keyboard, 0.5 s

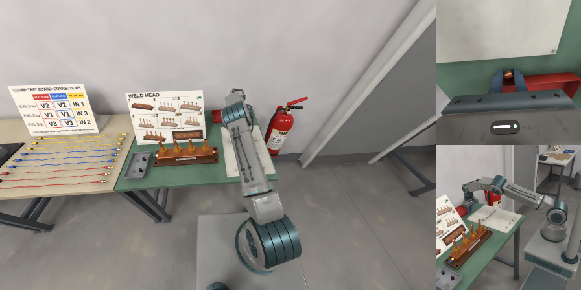R 107 669 779, -1 99 12, -100 0 -8, 22. Base. Head -2 50. Camera 678, 0 76 65, 100 0 0

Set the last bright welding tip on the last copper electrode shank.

> r19 s6 x22
